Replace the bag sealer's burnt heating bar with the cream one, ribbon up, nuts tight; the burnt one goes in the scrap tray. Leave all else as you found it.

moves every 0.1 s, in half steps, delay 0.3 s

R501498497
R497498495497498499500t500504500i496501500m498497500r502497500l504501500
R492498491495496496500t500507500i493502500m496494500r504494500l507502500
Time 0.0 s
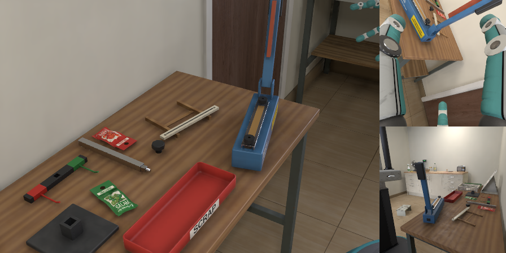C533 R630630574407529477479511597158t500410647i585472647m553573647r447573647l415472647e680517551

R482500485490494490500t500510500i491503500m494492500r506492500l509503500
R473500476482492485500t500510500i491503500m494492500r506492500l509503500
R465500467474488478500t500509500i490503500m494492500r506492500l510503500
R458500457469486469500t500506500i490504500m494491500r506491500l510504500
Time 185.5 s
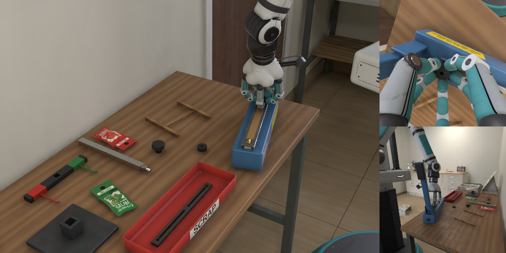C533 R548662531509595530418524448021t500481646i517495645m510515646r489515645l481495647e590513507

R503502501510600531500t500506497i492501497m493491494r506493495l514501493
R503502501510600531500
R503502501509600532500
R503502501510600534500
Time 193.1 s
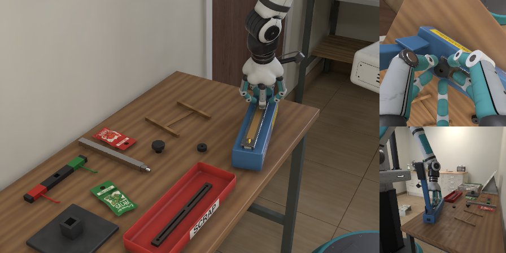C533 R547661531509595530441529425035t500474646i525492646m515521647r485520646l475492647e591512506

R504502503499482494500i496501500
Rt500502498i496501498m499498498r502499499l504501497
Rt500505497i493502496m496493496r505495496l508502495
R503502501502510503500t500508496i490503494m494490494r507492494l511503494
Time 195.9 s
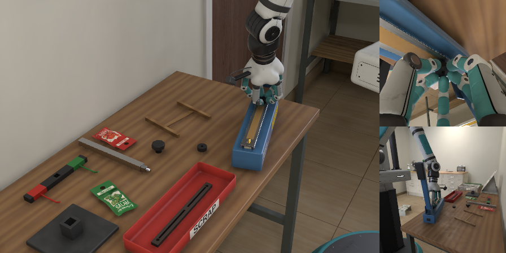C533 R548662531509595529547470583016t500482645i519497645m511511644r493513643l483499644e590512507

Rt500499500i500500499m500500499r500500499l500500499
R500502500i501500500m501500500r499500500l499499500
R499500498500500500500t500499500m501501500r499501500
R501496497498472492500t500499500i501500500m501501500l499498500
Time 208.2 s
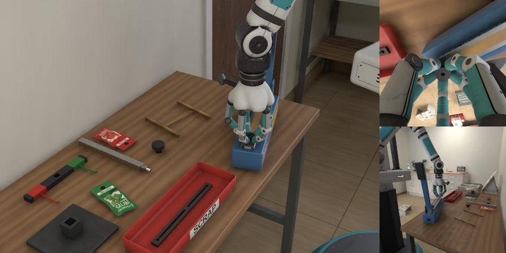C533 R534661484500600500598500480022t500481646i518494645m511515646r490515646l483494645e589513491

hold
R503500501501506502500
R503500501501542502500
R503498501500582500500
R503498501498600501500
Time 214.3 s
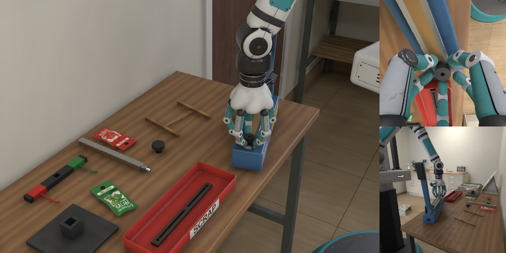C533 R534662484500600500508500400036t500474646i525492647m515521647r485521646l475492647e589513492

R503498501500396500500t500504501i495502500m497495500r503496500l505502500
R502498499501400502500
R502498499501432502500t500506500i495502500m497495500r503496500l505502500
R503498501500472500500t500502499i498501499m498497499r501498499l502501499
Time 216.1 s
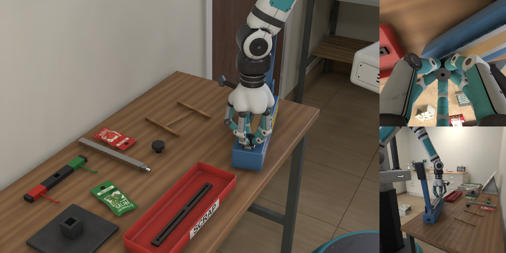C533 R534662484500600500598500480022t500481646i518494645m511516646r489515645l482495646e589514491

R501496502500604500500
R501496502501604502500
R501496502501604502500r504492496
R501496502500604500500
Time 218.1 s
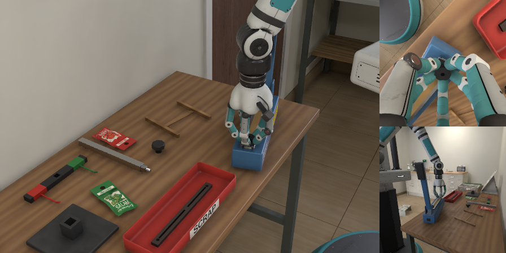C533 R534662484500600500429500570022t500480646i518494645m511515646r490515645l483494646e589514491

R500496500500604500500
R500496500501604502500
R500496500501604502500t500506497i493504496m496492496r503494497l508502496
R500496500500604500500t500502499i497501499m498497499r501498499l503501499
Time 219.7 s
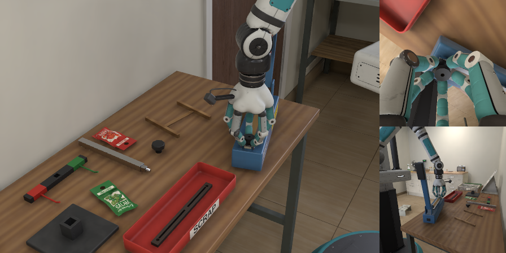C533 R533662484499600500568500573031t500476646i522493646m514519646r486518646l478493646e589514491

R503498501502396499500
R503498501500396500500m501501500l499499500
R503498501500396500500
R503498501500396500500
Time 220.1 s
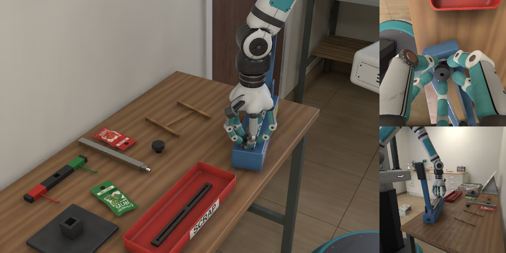C533 R534662484500600500486500599034t500475646i524492646m515520646r485520646l476493646e589514492

R502498499500396500500
R502498499500396500500
R503498501500396500500
R503498501500396500500
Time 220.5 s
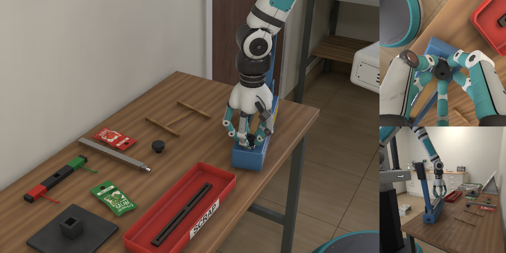C533 R534662484500600500420500560036t500474647i524492646m515521646r485521647l475492646e589514491

R501498502500396500500
R500498500500396500500
R502498499500396500500
R503498501501396502500
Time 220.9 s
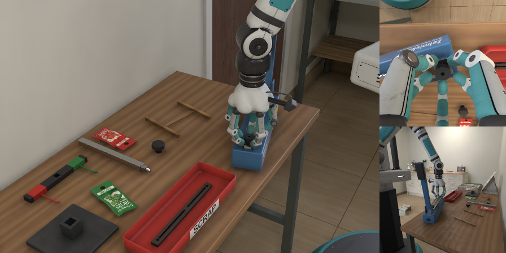C533 R534662484500600500400500496036t500474647i524492646m515521646r485521647l475492646e589514492

R503498501501396502500
R503498501500398500500
R502498499500398500500
R502498499500396500500
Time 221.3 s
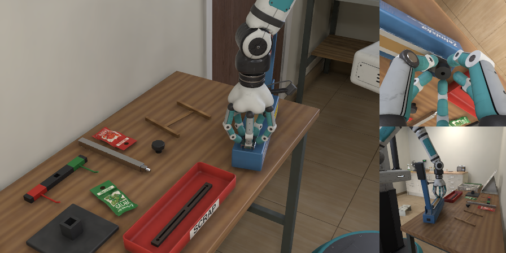C533 R533662484500600500440500420036t500474647i524492646m515521646r485521647l475492646e589514492

R503498501500396500500
R503498501500396500500
R503498501501396502500
R503498501501396502500t500503500i498501500m499498500r502498500l502501500
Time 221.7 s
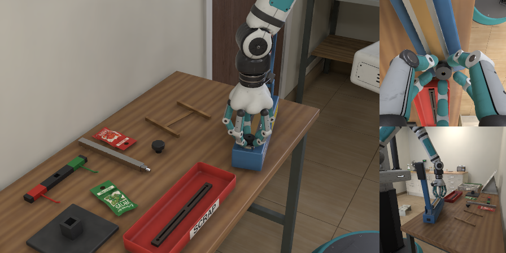C533 R533662484500600500514500401036t500474647i524492646m515521646r485521647l475492646e589514492

R503498501500396500500t500506500i496502500m498497500r503496500l504501500
R502498499500406500500i495502500m498497500r503496500
R502500499500444500500t500504500i495502500m497497500r503496500l504501500
Ri496501500m497497500r502497500l504502500
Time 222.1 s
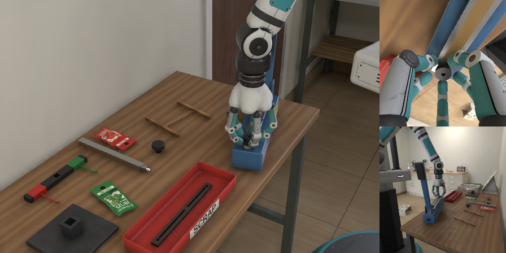C533 R534662484500600500573500432036t500474647i524492647m515521646r485521647l475492646e589513492

R503498501500498500500i499500500m499498500r501499500l502501500
Rt500504498i496501497m498497498r503496497l503501498
R503498501500510500500t500508496i491503495m496493496r506492495l507502496
R503498501500548500500t500509495i489504494m494491494r507490493l509503495
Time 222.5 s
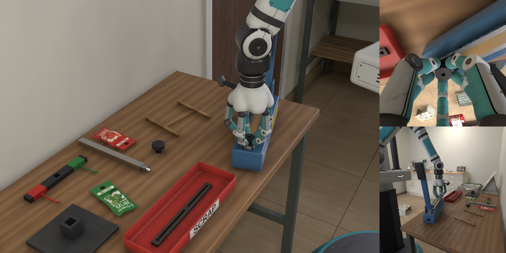C533 R533662484500600500598500480025t500480647i519494647m513518646r488517647l480493646e589514491

R503498501501586502500m494492495
R503496501501602502500
R503496501500604500500l507502496
R503496501500604500500i491504495
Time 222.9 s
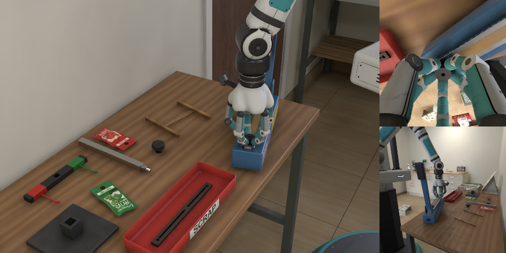C533 R534662484500600500596500473023t500481646i518494646m512516646r489516646l482494645e588514491

R502496499500604500500
R502496499498604501500
R502496499498604501500
R502496499500604500500
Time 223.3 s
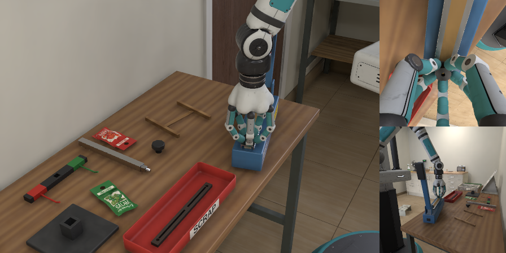C533 R534662484500600500551500414022t500482646i517494646m511516645r489516646l483495645e589514491

R502496499500604500500
R500496500500604500500
R500496500500604500500
R500496500501604502500
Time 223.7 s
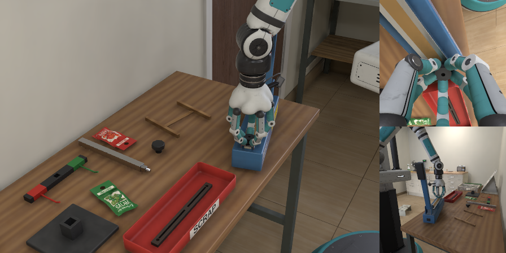C533 R534662484500600500466500406022t500482646i517494646m511516645r489515646l483494645e589514491

R500496500499604503500
R500496500498604501500
R500496500500604500500
R500496500500604500500
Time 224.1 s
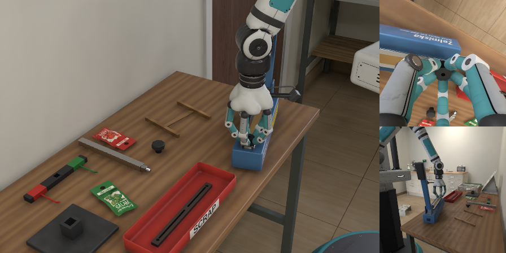C533 R534662484500600500414501448022t500482646i517494646m511516645r489515646l483494645e588514491

R500496500499604503500
R500496500499604503500
R500496500500604500500
R500496500500604500500
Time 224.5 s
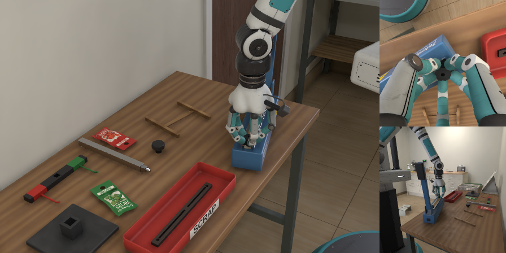C533 R534662484500600500406500533022t500481646i517494646m511516645r489515646l483494645e588514491

R500496500501604502500t500509495r505491495
R501496502501604502500
R501496502498604501500
R501496502498606501500
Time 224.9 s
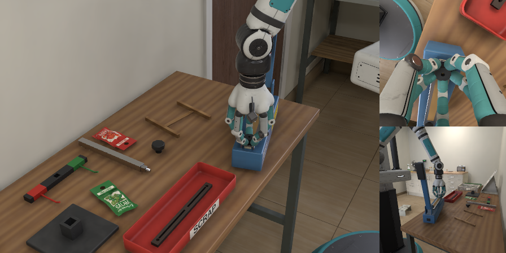C533 R534663484500600500457500590022t500481646i517494645m511516645r489515646l483494645e588514491

R501496502500606500500t500508496i492503496m496493496l506502497
R501496502500604500500t500504498i497501498m498497498r502496498l503501498
R501496502500604500500t500499500i501500500m500501500r500501500l501500500
R503496501500580500500l499500500
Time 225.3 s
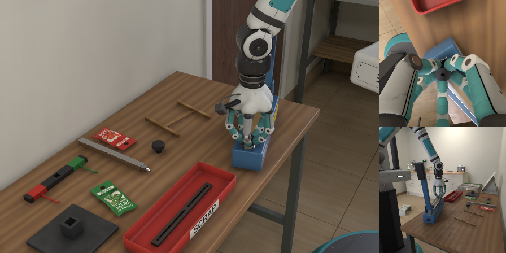C533 R534663484500600500534500594022t500482646i517494645m511516645r488515646l483494645e588514491

R503496501500538500500t500499500i501500500m501501500r500501500
Ri501500500l499499500
Rt500498500i502500500m501502500r498501500l498499500
R502498499501476502500t500496500i504499500m502503500r497502499l497498500
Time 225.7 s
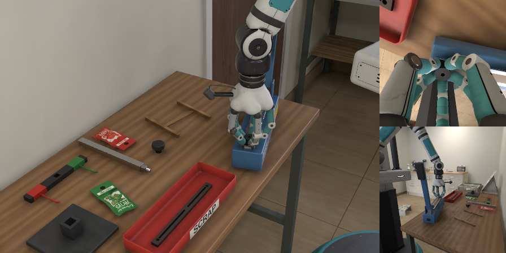C533 R534662484500600500587500548025t500480646i518494646m512517646r488517646l481494645e588514492

R502498499501434502500t500497500i503499500m501502500l497499500
R503500501500406500500t500497500i503499500m501501500
R503500501500398500500t500498500i503499501m501501501r499502501l498500501
R503498501500396500500m502501501
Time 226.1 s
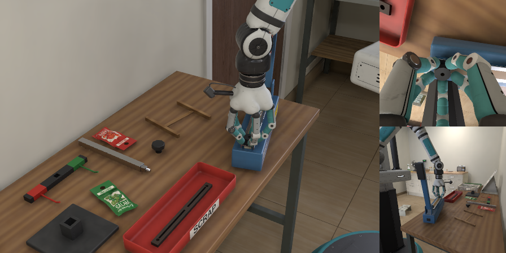C533 R533662484500600500586500551029t500478646i520494646m513519646r486518646l479493645e589514491

R503498501500396500500t500499500l498500501
R503498501500396500500
R503498501500396500500
R502498499500396500500
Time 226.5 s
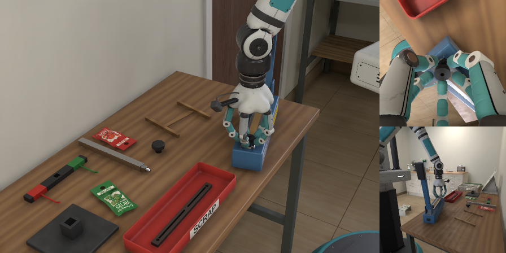C533 R534662484500600500529500596034t500475646i523492646m514520646r485520646l477492646e589514491

R502498499500396500500
R503498501500396500500
R503498501501396502500
R501498502501396502500
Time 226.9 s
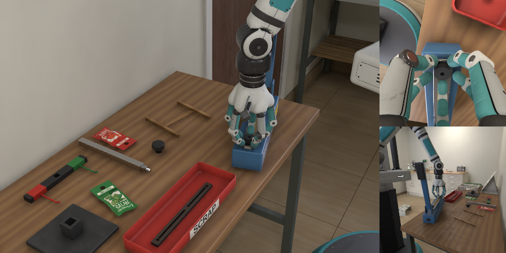C533 R534662484500600500453500588035t500474646i524492646m515520646r485521647l476492646e589514492

R502498499502396499500
R502498499502396499500
R503498501500396500500
R503498501500396500500
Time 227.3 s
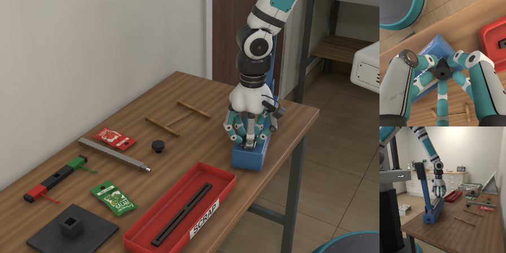C533 R534662484499600500408499538035t500474646i524492646m515520646r485521647l476492646e589513491

R503498501500396500500
R503498501500396500500
R503498501500396500500
R502498499500396500500
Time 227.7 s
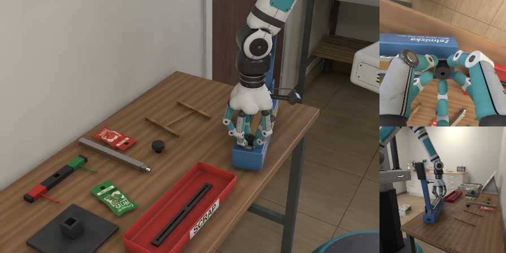C533 R534662484500600500412500453035t500474646i524492646m515520646r485521647l476492646e589514491

R500498500500396500500
R503498501500396500500
R503498501501396502500
R503498501501396502500
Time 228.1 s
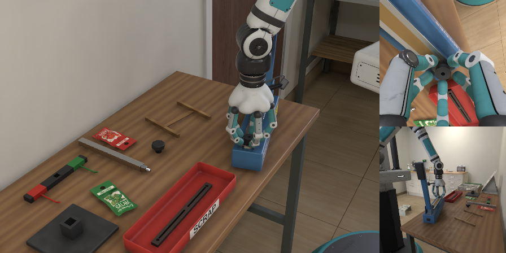C533 R534662484500600500471500404035t500474646i524492646m515520646r485521647l476492646e589514491

R502498499500396500500
R502498499500398500500t500502500i498500500m499499500r502498500l501500500
R503498501500398500500t500505500i495501500m497496500r503496500l504501500
R503498501500400500500r503496500
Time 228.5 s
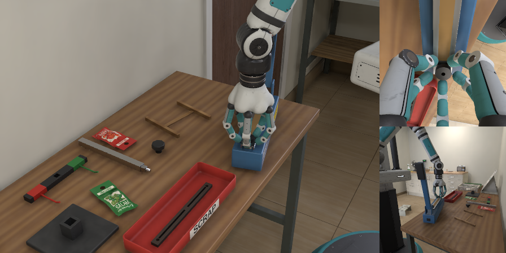C533 R534662484500600500548500412035t500474646i524492646m515520646r485521647l476492646e589513491

R503498501500434500500t500505500i495502500m497496500r503496500l504501500
Rt500501500i499501500m499499500r501499500
R503500501501496502500t500503499i496502498m497496498r503496498l504501498
Rt500506497i492503495m495492495r506493495l508503496
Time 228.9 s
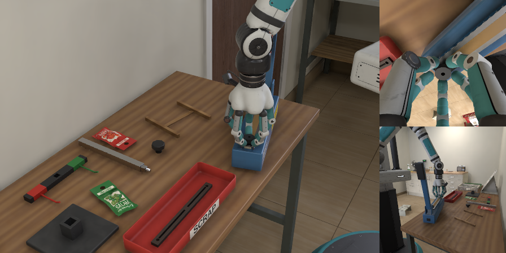C533 R534662484500600500595500470028t500478646i521493647m513518647r487518647l478493646e589514491

Rt500505497m496493496l507502496
R500498500r505494496
Rr504494497
R500496500500520500500i494502497l505502498
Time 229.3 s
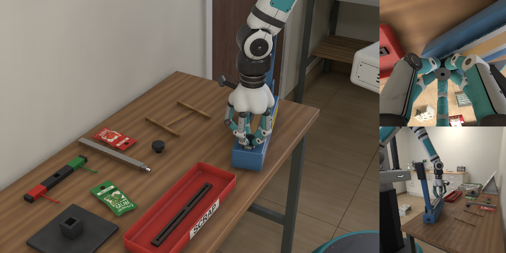C533 R534662484500600500598500481023t500480646i518494646m511516646r488516646l482494645e589514491

R501496502500562500500t500505498i493502497m496493496r504494496
R501496502498592501500m495493496r505492496l506502497
R500496500498602501500t500506497i491503496m494492495r505491495l508502496
R500496500500604500500i491504495
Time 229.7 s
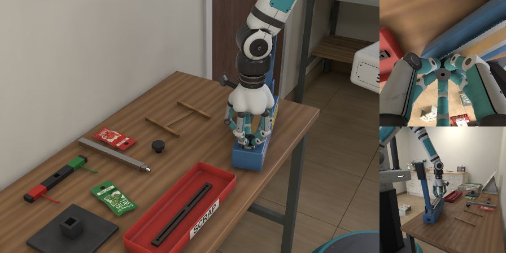C533 R534662484500600500595500469023t500481646i517494645m511516646r489516646l482495645e588514491

R502496499500604500500
R502496499500604500500t500506497l508501496
R501496502500604500500
R500496500500604500500
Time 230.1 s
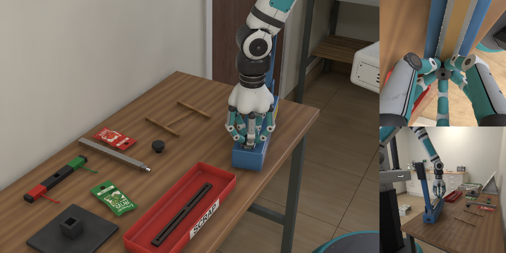C533 R534662484500600500555500417022t500481646i517494646m511516646r489516646l482495645e588514491

R500496500500606500500
R501496502500604500500
R501496502501604502500
R502496499501604502500
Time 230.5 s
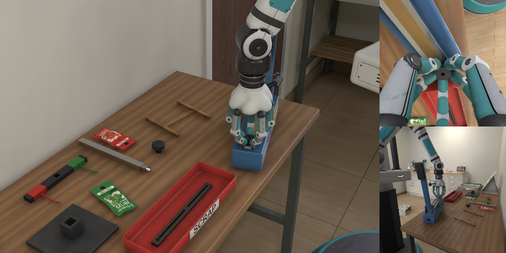C533 R534662484500600500470500404022t500481646i517494646m511516646r489515646l483494645e588514491

R500496500498604501500
R501496502498604501500
R501496502500604500500
R500496500500604500500
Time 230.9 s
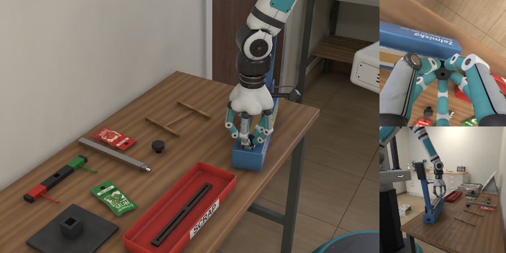C533 R534663484500600500411500453022t500481646i517494646m511515646r489515646l483494645e588514491

R500496500500604500500
R500496500500604500500
R502496499501604502500
R503496501501604502500
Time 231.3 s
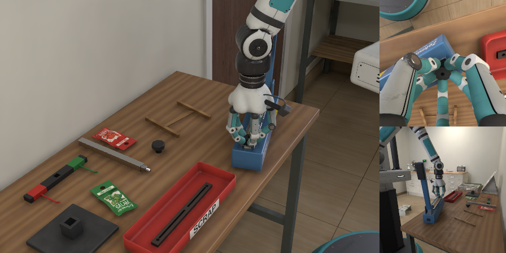C533 R534663484500600500402500520022t500481646i517494646m511515645r489515646l483494645e588514491

R501496502498604501500
R501496502498604501500
R500496500500604500500t500507496r504492495l508504495
R502496499500604500500
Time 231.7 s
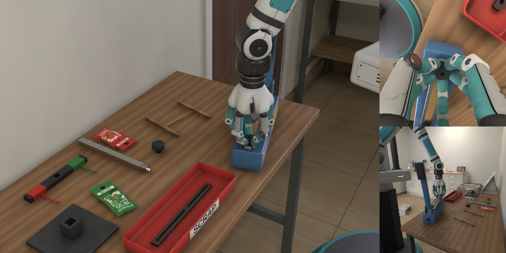C533 R534663484500600500454500589022t500481646i517494645m511515645r489515646l482494645e588514491

R502496499501604502500
R501496502501604502500t500505498i494503497m497494497r504493497l506502497
R501496502500604500500t500502499i498501499m499498499r501498499l502501499
R503496501500602500500t500499500i501500500m501500500r500501500l500499500
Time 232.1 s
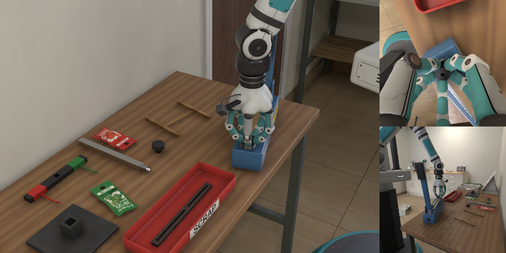C533 R534663484500600500530500595022t500481645i517494645m510516645r489515646l482494645e588514491

R502496499500570500500l500499500
Rt500499500i501500500m500501500r499500500l499499500
R503498501500504500500t500499500i501500500m500501500
R503498501500498500500t500497500i503499500m501503499r498501499l497499500
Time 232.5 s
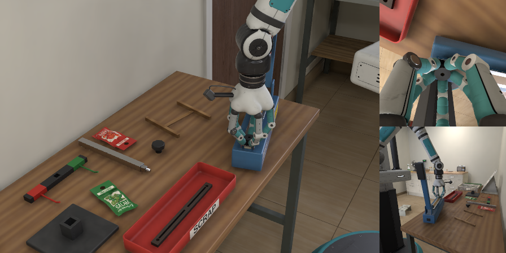C533 R534662484500600500587500550025t500480646i518494646m512516646r488517646l481494645e588514491

R503498501500466500500r497502499
R502498499500424500500
R503498501500400500500t500498500i503499500m502501500r498502500
R503498501500396500500t500498501m502501501r499502501l498500501
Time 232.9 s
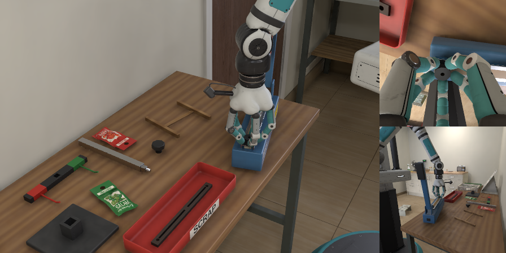C533 R534662484500600500588500548028t500478646i520493646m512518646r487518646l479493645e588514491

R503498501500396500500i503499501m502501501
R503498501500396500500l498499501
R503500501500396500500t500499500
R503500501500396500500
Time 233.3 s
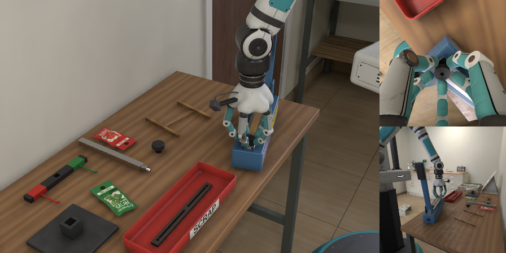C533 R534662484500600500533500594034t500475646i523492646m514520646r485520646l477493646e588514491

R502498499500396500500l499500500
R502498499500396500500
R503498501500396500500
R503498501500396500500
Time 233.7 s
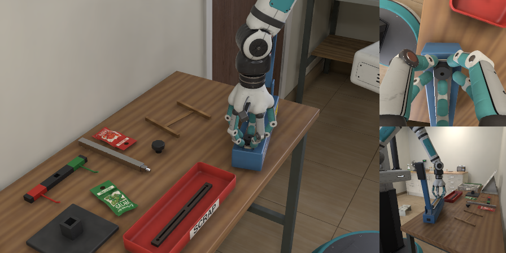C533 R534662484500600500456500590035t500474646i524492647m515520646r485521646l476492646e588514491

R501498502500396500500
R503498501500396500500
R503498501500396500500
R502498499500396500500
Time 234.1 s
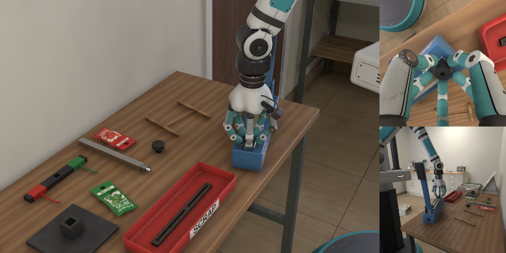C533 R534662484500600500405500533035t500474646i524492647m515520646r485521646l475492646e589514491

R502498499500396500500
R502498499500396500500
R503498501500396500500
R503498501500396500500
